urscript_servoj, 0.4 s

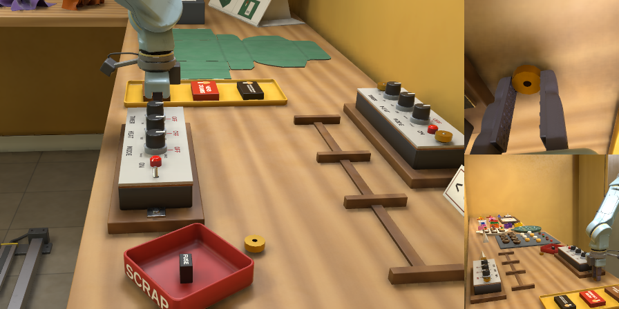R joints -18 41 11 93 -24 55 18, 564 235 19, 0 1 -100, 0 100 1, 23. Torso joints 432. Camera 571 -777 398, 12 90 -42, 99 -12 3
servoj([-0.3133, 0.7164, 0.1856, 1.6195, -0.4141, 0.9520, 0.3134])
rq_move(174)
set_torso([0.432])

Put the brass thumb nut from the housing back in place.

servoj([-0.1855, 0.6704, 0.3709, 1.6374, -0.5650, 1.0352, -0.3291])
rq_move(203)
